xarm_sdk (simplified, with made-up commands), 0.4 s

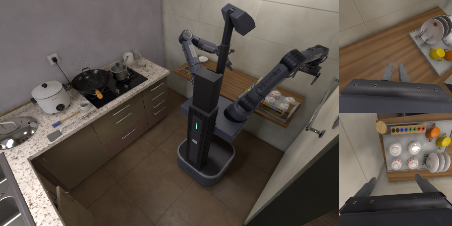R 463 -385 1016, 17 0 -99, 2 100 1, 110. L 471 148 881, 43 -40 -81, -61 -79 6, 16. Base. Camera -914 -439 1782, 49 50 -72, 69 -73 -3
right.set_servo_cartesian([463.2, -385.3, 1016.5, 179.6, 9.9, 178.9])
right.set_gripper_position(850)
left.set_servo_cartesian([470.7, 148.3, 881.5, 175.4, -35.7, -34.8])
left.set_gripper_position(127)
base.move(0.0, 0.0, 0.0)

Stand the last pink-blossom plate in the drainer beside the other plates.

right.set_servo_cartesian([463.4, -385.4, 1016.4, 179.6, 9.9, 178.9])
left.set_servo_cartesian([481.3, 253.0, 870.5, 191.0, -28.3, -45.8])
base.move(-0.1, 0.1, 0.0)
